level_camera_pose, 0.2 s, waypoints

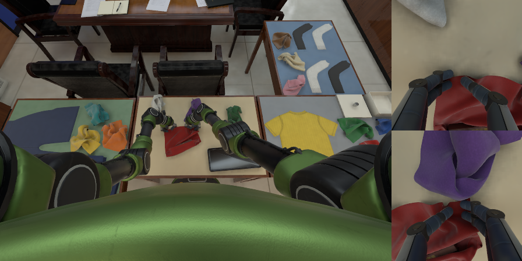R -20 1011 416, 0 100 0, 100 0 5, 13, tips 0 -15 146, 12 15 147, -12 15 147. L -182 1011 405, 0 100 0, 98 0 19, 14, tips 0 16 145, 12 -15 147, -12 -15 147. Base. Head 0 69. Camera 1808, 0 93 36, 100 0 0
R495753354500600500600500505013t500500500i500500500m500500500 L454753351500600500598500519014t500500500i500500500m500500500 B500500500 E500500

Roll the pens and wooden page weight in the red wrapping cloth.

R495753354500600500600500505020t500495502i500503501m500501500 L454753351500600500598500519006t500498501i500505500m500505500
